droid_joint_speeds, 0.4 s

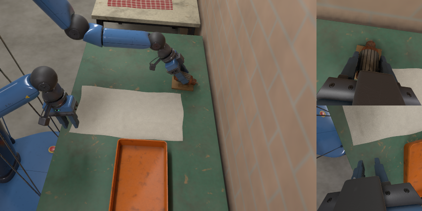R joints -20 -15 134 0 -107 -73, 348 -119 885, 20 7 -98, 98 4 20, 28. L joints 5 29 61 3 -50 -6, 749 261 831, 64 1 -77, 1 -100 0, 52. Torso joints 677. Camera 641 -739 1708, 0 68 -74, 99 9 8

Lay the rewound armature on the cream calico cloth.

[0.00, 0.01, -0.01, 0.00, 0.00, 0.00, 0.71, -0.03, -0.09, 0.38, -0.03, -0.30, 0.06, 0.55, 0.000]
